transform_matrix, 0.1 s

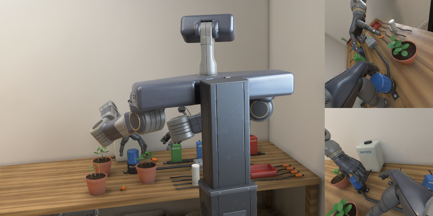R 538 36 139, 5 71 -70, 100 -7 0, 96, tips 15 -12 123, 23 106 124, 6 106 125, -9 40 66, -21 39 59. L 601 188 93, 1 9 -100, 17 98 9, 84, tips 15 2 124, 21 -96 125, 4 -96 125, -12 -97 122, -28 -97 106. Base. Camera -1425 520 754, 95 -23 -21, -25 -97 -5
right matrix: 0.050 0.997 0.054 0.538 0.696 -0.073 0.715 0.036 0.717 0.002 -0.697 0.139; gripper: 0.096; thumb: 0.015 -0.012 0.123; index: 0.023 0.106 0.124; middle: 0.006 0.106 0.125; ring: -0.009 0.040 0.066; little: -0.021 0.039 0.059
left matrix: -0.986 0.169 0.014 0.601 0.169 0.981 0.089 0.188 0.001 0.090 -0.996 0.093; gripper: 0.084; thumb: 0.015 0.002 0.124; index: 0.021 -0.096 0.125; middle: 0.004 -0.096 0.125; ring: -0.012 -0.097 0.122; little: -0.028 -0.097 0.106
base: 0.000 0.000 0.000

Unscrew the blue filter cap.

right matrix: 0.050 0.997 0.054 0.538 0.696 -0.073 0.715 0.036 0.717 0.002 -0.697 0.140
left matrix: -0.986 0.169 0.014 0.600 0.169 0.982 0.089 0.187 0.001 0.090 -0.996 0.094; thumb: 0.015 0.003 0.124; little: -0.028 -0.098 0.106
